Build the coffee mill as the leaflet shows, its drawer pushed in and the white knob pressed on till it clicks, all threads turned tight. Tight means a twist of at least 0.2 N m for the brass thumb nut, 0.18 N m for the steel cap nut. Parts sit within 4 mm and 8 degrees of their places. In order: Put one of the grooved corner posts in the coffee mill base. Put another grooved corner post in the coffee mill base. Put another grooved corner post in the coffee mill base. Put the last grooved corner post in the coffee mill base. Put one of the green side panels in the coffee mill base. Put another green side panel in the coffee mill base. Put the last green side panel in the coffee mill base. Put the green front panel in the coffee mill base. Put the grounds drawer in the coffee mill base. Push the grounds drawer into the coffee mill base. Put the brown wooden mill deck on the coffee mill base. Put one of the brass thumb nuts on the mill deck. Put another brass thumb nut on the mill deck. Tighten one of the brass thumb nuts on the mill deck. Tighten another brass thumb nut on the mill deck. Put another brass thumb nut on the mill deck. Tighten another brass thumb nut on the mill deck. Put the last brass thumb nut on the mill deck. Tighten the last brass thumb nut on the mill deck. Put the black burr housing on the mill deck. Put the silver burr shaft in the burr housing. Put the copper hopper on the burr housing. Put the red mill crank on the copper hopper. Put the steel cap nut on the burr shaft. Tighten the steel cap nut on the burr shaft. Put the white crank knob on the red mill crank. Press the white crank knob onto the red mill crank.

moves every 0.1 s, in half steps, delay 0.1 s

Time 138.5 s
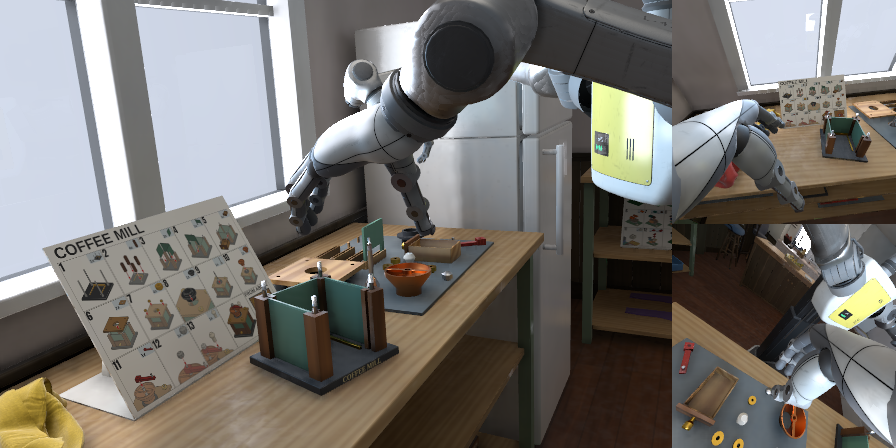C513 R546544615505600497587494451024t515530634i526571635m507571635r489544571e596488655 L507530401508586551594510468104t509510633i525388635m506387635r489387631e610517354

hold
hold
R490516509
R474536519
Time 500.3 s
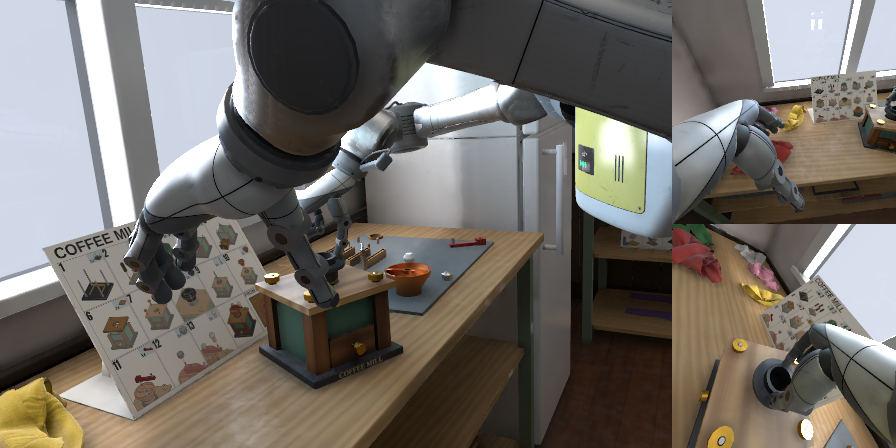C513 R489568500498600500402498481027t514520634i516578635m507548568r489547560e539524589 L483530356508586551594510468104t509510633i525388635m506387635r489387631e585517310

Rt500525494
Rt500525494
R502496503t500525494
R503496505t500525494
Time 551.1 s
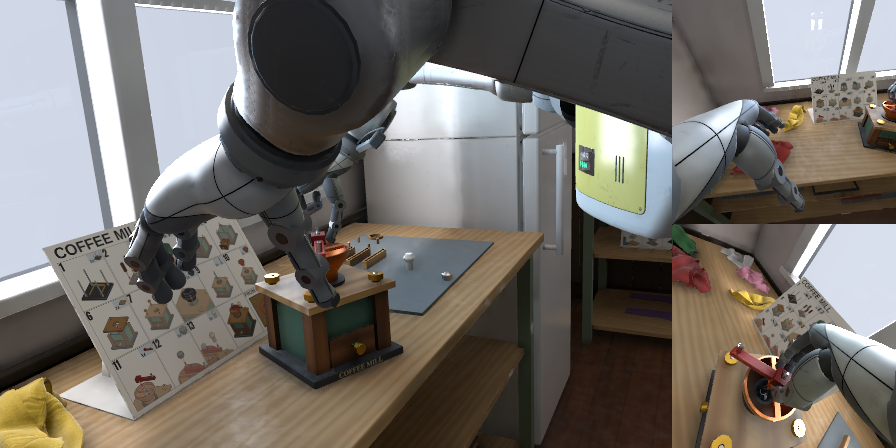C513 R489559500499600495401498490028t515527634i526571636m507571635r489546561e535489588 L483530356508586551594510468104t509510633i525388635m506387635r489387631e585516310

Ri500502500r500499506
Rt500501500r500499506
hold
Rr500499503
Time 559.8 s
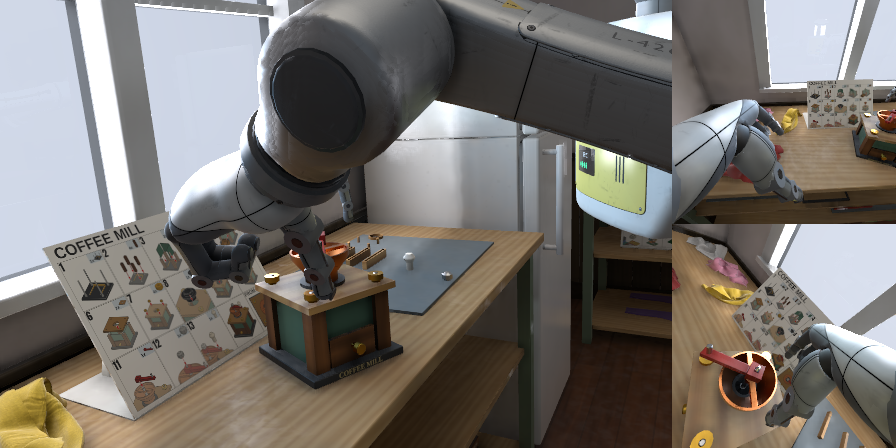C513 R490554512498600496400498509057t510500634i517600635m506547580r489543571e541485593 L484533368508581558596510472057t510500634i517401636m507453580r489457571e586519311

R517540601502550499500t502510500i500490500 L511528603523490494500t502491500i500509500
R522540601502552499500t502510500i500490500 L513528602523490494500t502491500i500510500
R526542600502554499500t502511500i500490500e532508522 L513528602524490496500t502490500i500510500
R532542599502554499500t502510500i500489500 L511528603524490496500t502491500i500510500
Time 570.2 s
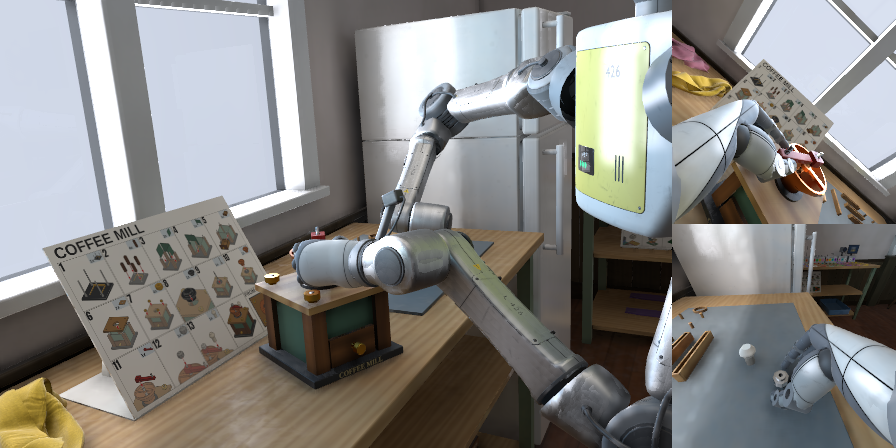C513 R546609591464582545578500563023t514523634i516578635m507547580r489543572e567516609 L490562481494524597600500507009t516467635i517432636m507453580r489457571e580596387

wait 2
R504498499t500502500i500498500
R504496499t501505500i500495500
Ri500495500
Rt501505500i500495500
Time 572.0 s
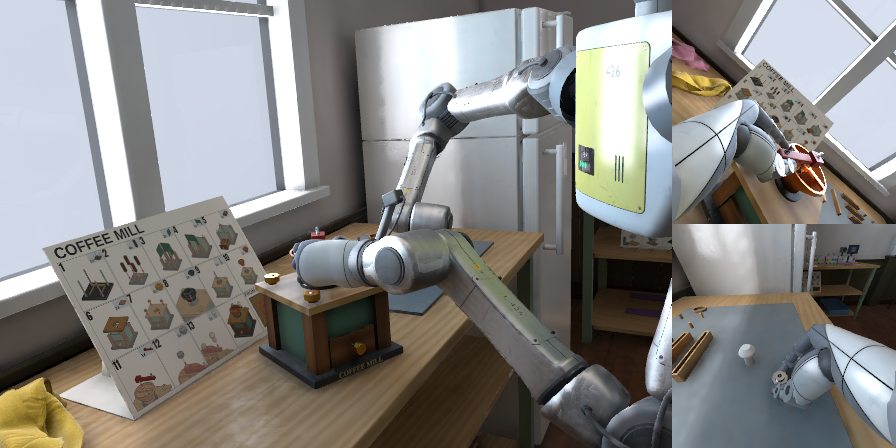C513 R546608591464582544577500563008t516532634i517567635m507547575r489544567e567516610 L490562481494524597600500507009t516467635i517432636m507453580r489457571e580596387

R489482491475490473500t502519494m500500497r500501497
R486484490471488467500t501519494m500500497r500501497
R486488490468486466500t501519494m500500497r500501497
R486492490468486466500t501519494m500500497
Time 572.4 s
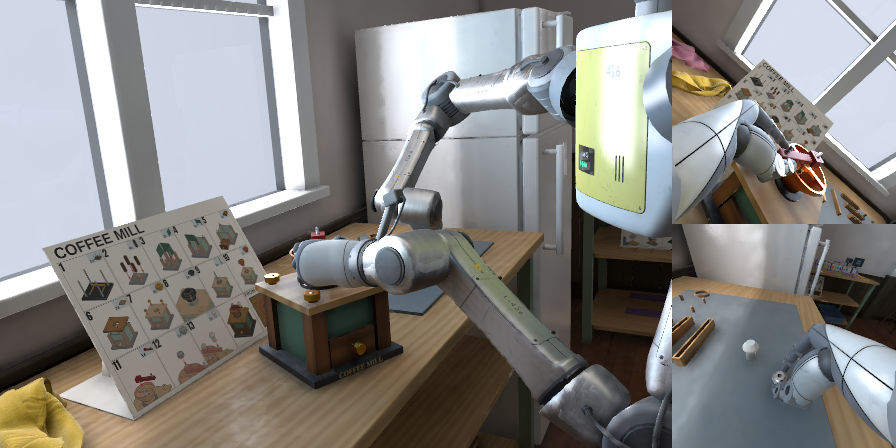C513 R545605589476593530573497568008t516532634i517567635m507547571r489545563e569509611 L490562481494524597600500507009t516467635i517432636m507453580r489457571e580596387

R484494491468486466500t501519494m500501498r500501499
R483494489467486465500t501519494m500501498r500501499
R485496488468486463500t501519494
R485500488472486461500t501519494
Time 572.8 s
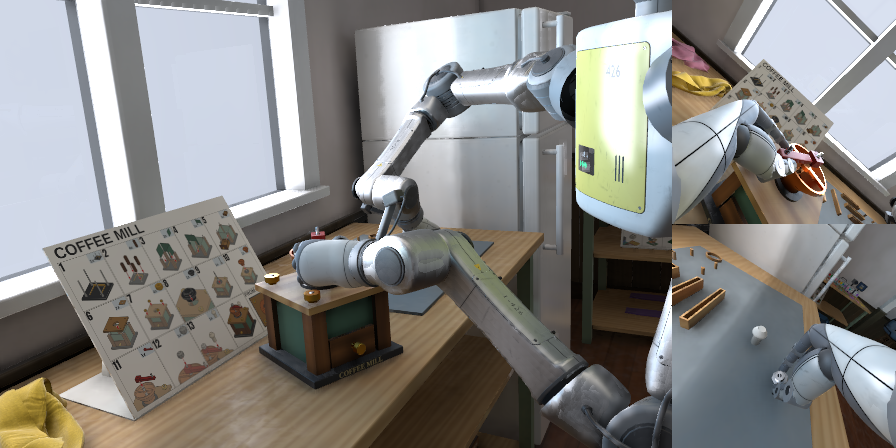C513 R542605586500600505565496576009t516532634i517567635m507548568r489546561e570505612 L490562481494524597600500507009t516467635i517432636m507453580r489457571e580596387

R485502488473486460500t501519494
R484504487476486461500t502519494
R486504486476486461500t502519494e457526478
R487506487476486461500t502519494e451528473
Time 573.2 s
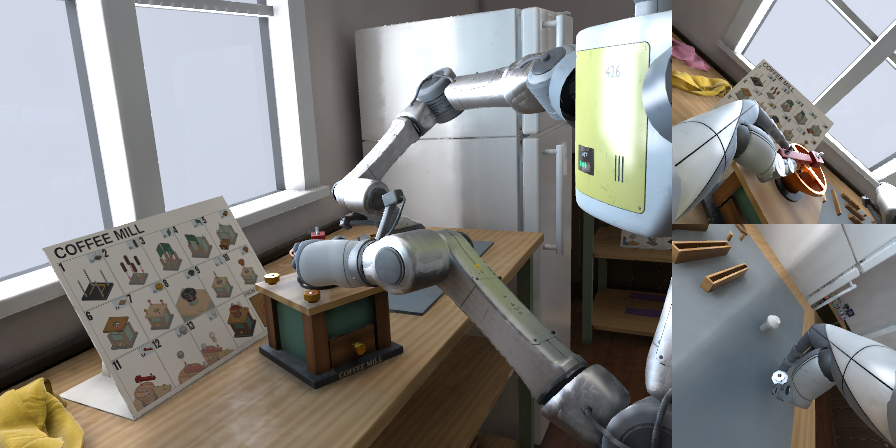C513 R540605583530594486555495583009t516532634i517567635m507548568r489546560e564508609 L490562481494524597600500507009t516467635i517432636m507453580r489457571e580596387

R487506487476486461500t502519494
R486508486478486460500t502519494e444532463
R486508486479486461500t502519494e438522457
R491510489483490471500t502519494e444516460
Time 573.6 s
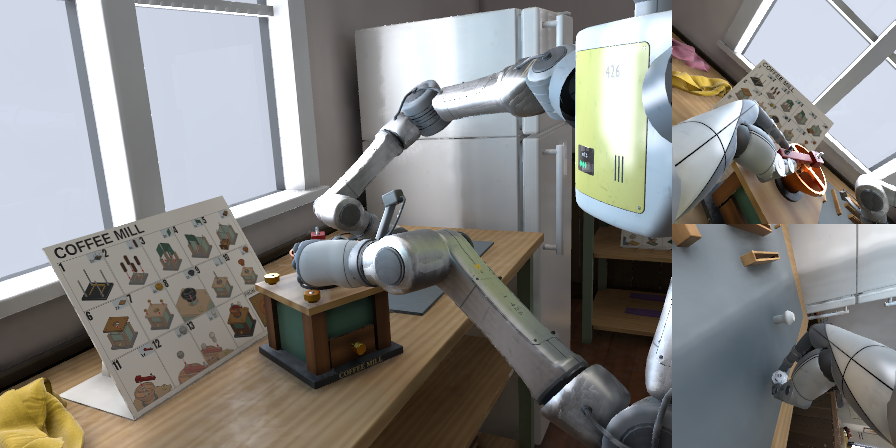C513 R537606580559577475545495589009t516532634i517567635m507548568r489546560e553515603 L490562481494524597600500507009t516467635i517432636m507453580r489457571e580596387

R497512495488496479500t502519494e460514469
R502506499t502519494e477510479
R502500499t502519494e490504492
R502498499500500500500t502519494
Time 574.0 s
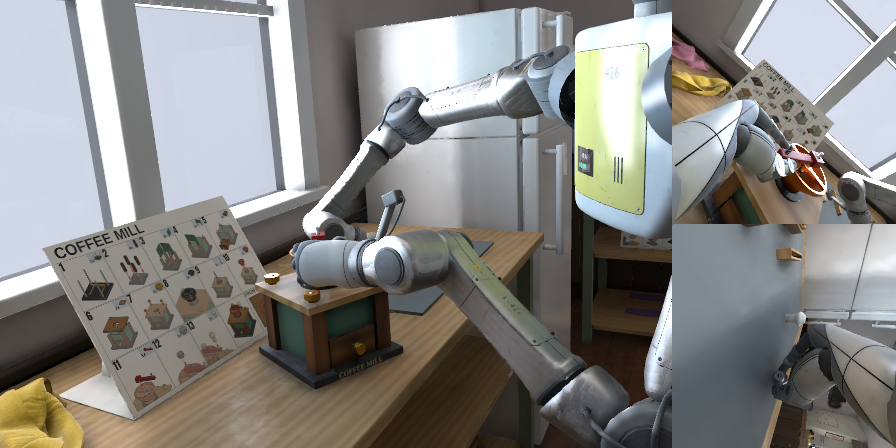C513 R536608579572563471540496592009t516532634i517567635m507548568r489546560e545517596 L490562480494524597600500507009t516467635i517432636m507453580r489457571e580596387

R502498499t502519494
Rt502519494
Rt502519494
Rt502519494
R503500498t502519494e490498492
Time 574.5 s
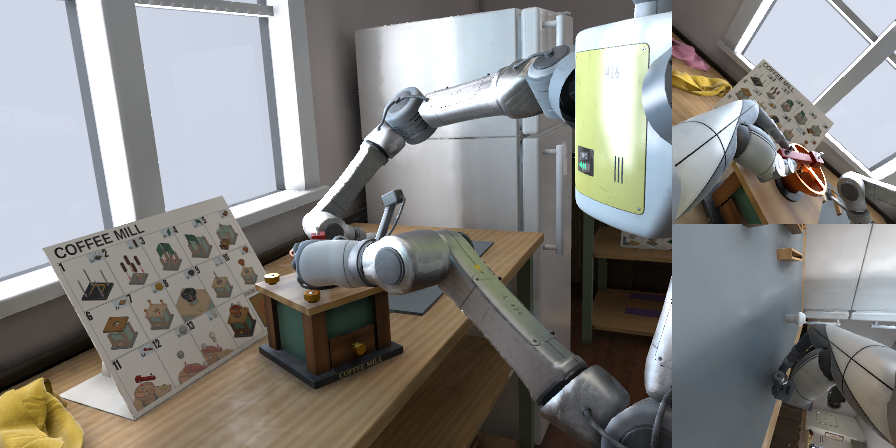C513 R536608579572563471540496592009t516532634i517567635m507548568r489546560e545517596 L490562481494524597600500507009t516467635i517432636m507453580r489457571e580596387

Rt502519494e486494490
R501500497t502519494
Rt502519494
R502498499t502519494
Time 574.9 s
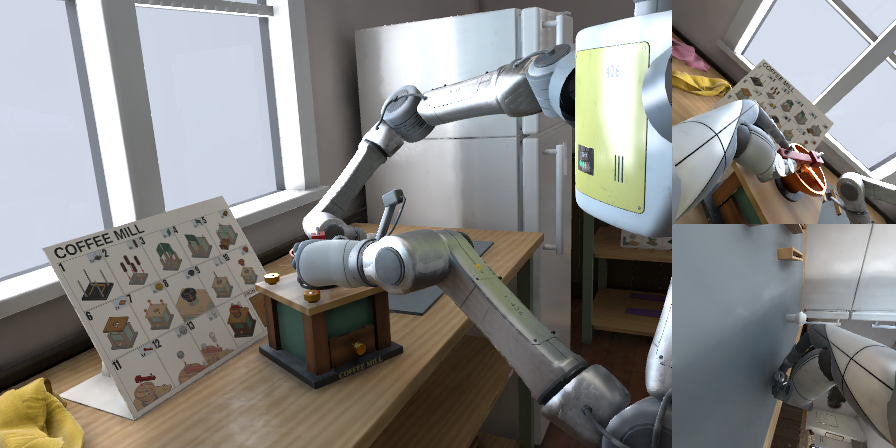C513 R536609579572563471540496592009t516532634i517567635m507548568r489546560e544516595 L490562480494524597600500507009t516467635i517432636m507453580r489457571e580596387

Rt502519494
hold
Rt502514496i502486496
Rt500505499i500495499
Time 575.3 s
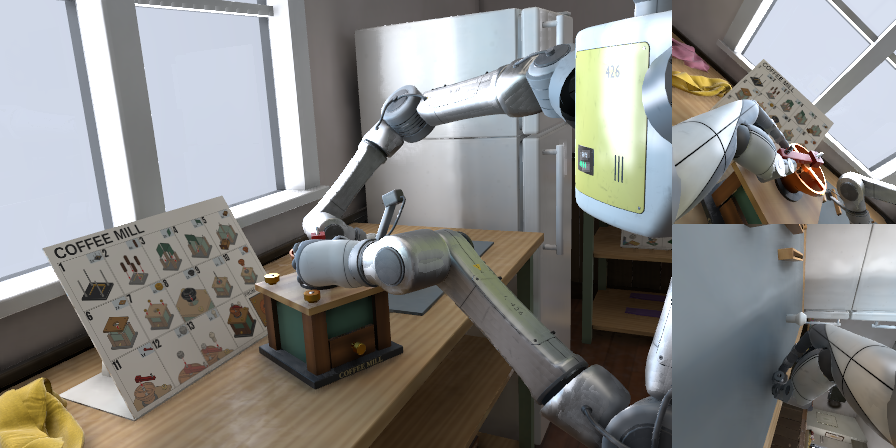C513 R536609579572563471540496592009t516532634i517567635m507548568r489546560e544516595 L490562481494524597600500507009t516467635i517432636m507453580r489457571e580596387

Rt500499500i500501500
hold
Rt500499500
Ri500501500
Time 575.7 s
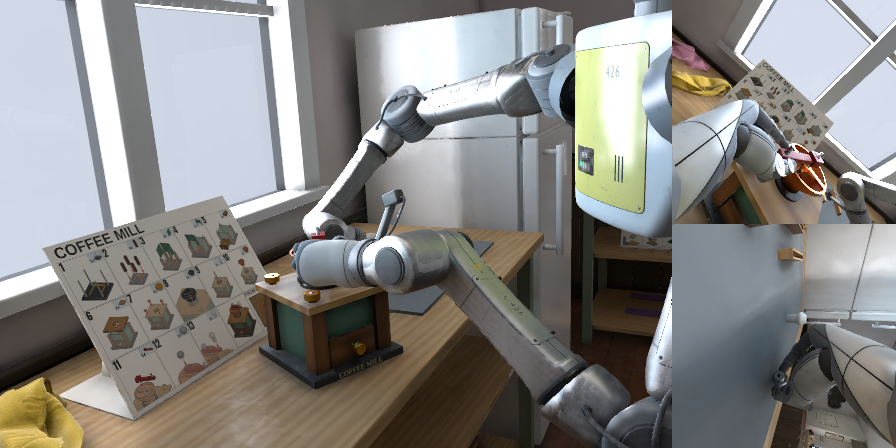C513 R536609579572563471540496592012t515530634i517569636m507548568r489546560e544516595 L490562481494524597600500507009t516467635i517432636m507453580r489457571e580596387

Rt500497500i500503500
Rt499493500i500508500m500499504r500499503
Ri499508500m500499506r500498506
Rt499497500i499505500m500500506r500497507
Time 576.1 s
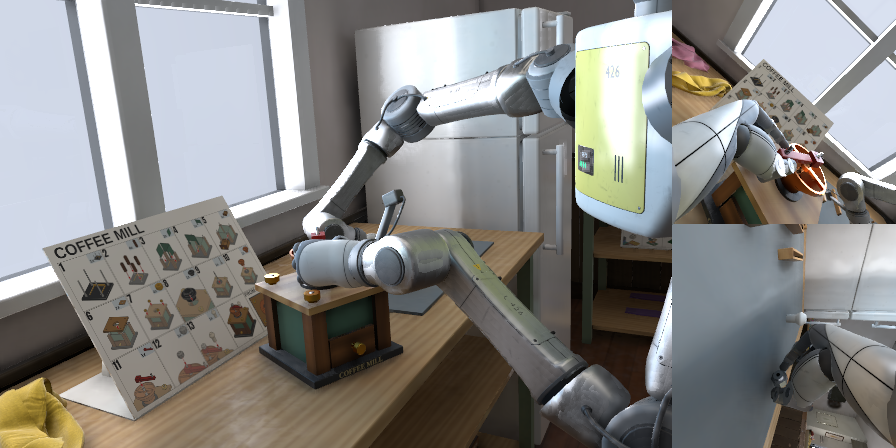C513 R536609579572563471540496592019t514526634i517574636m507548570r489545562e544516595 L490562481494524597600500507009t516467635i517432636m507453580r489457571e580596387

Rm500500507r500498507
Rm500500506
Rm499500505r500500503
hold
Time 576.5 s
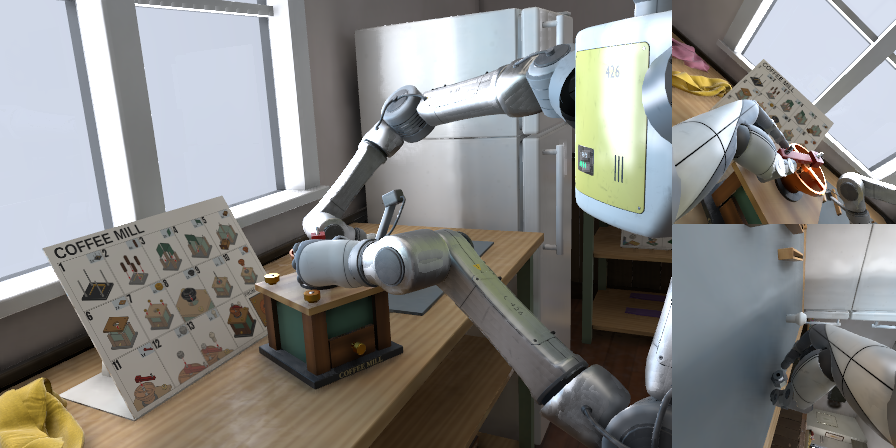C513 R536609579572563471540496592022t514524634i516577636m507547578r489543570e544516595 L490562481494524597600500507009t516467635i517432636m507453580r489457571e580596387

Rm500500501
hold
R503496498502500503500r500500501
R507496496510500522500
R512494492519498543500
R514492493524498554500
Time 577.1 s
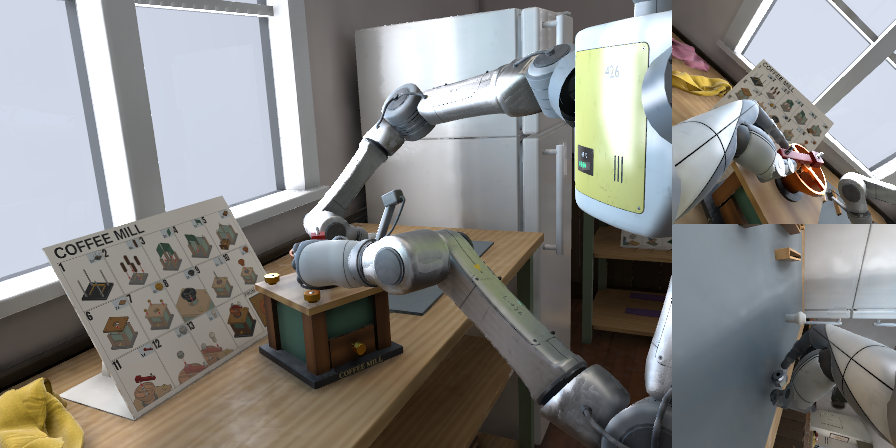C513 R536609578568568473540496592022t514524634i516578636m507547580r489543571e545514597 L490562481494524597600500507009t516467635i517432636m507453580r489457571e580596387

R512490492525500555500
R510492493524502554500
R511494495524500554500
R511496495522500555500
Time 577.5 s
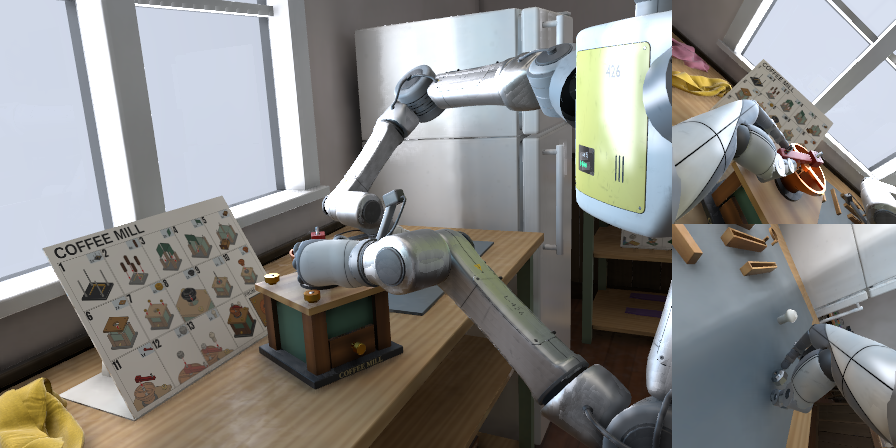C513 R537609578535593488541496591022t514524634i516578636m507547580r489543572e553505603 L490562480494524597600500507009t516467635i517432636m507453580r489457571e580596387

R513496494522500555500e512490507
R513496494523500549500
R511498495521500546500
R511500495520502544500
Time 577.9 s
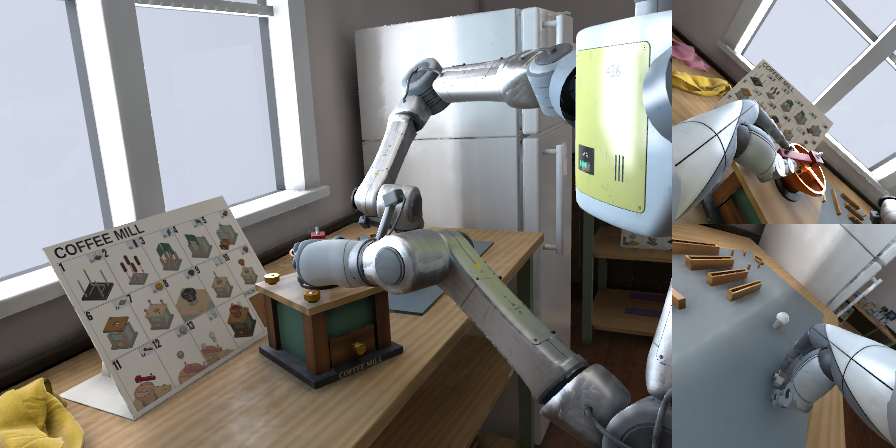C513 R538609578496600504542498591022t514524634i516578636m507547580r489543572e557502605 L490562481494524597600500507009t516467635i517432636m507453580r489457571e580596387

R511502495520502544500
R511502495521500546500
R511502495520500544500
R508504494520500544500
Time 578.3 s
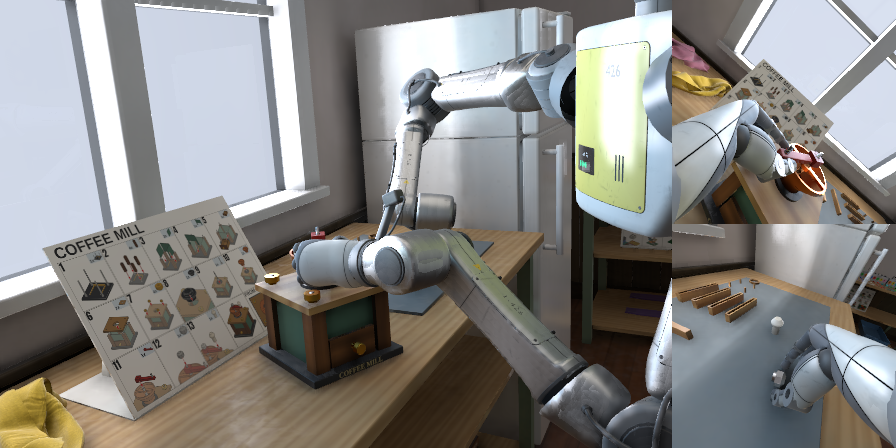C513 R538609578463591518543499590022t514524634i516578636m507547580r489543572e555509604 L490562481494524597600500507009t516467635i517432636m507453580r489457571e580596387

R508504494519500543500e471560471
R507502496513500527500t500499500e473536477
hold
hold
